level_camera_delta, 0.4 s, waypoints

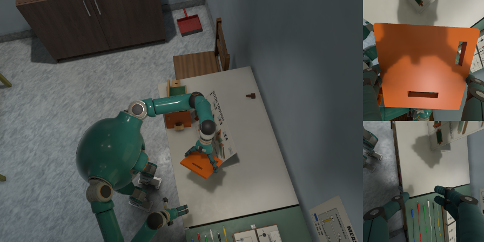R -98 1586 250, 41 85 32, 88 -47 12, 50, tips 0 -37 145, 12 30 146, -12 30 147. L 15 1495 469, -15 88 -45, 81 -15 -57, 126, tips 0 88 137, 12 -86 139, -12 -86 139. Base. Camera 1827, -5 90 43, 100 6 0

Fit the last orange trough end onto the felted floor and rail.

R510500551497466492496t500504500i500501500m500501500 L496476587498465542500t500476509i500521509m500520508 B500500500
